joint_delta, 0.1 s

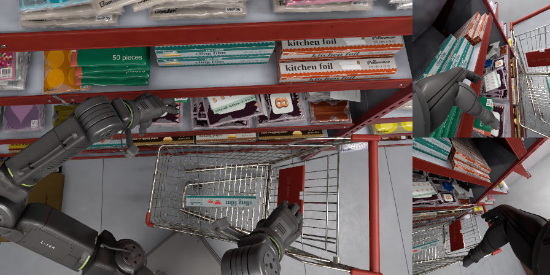R joints 161 3 -112 84 -53 77 -110, 404 78 1298, 0 0 -100, 100 0 0, 81, tips 13 -10 103, 18 89 104, 3 90 105, -11 90 102, -24 88 86. L joints 37 128 -11 110 124 -69 10, 357 423 1237, 0 0 -100, -100 0 0, 81, tips 13 11 103, 20 -89 104, 5 -90 105, -8 -34 56, -18 -33 50. Torso joints 693. Camera 303 165 1986, 16 19 -97, 78 -63 0

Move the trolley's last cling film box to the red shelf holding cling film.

R500500499501500499501500t500503500i500497501m500497500r500497500l500499501 L502499496503498502501500t500497501i500505500m500502500r500500500l500500500
